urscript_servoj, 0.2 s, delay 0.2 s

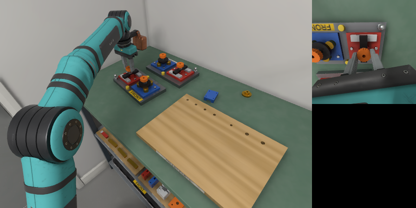R joints -45 29 61 0 90 30, 677 623 81, 0 0 -100, -27 96 0, 34. Camera 359 -126 560, 38 63 -68, 81 -58 -8
servoj([-0.7912, 0.4979, 1.0658, 0.0005, 1.5729, 0.5214])
rq_move(177)

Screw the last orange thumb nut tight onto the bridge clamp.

servoj([-0.7924, 0.4967, 1.0711, -0.0006, 1.5686, 1.5475])
rq_move(199)
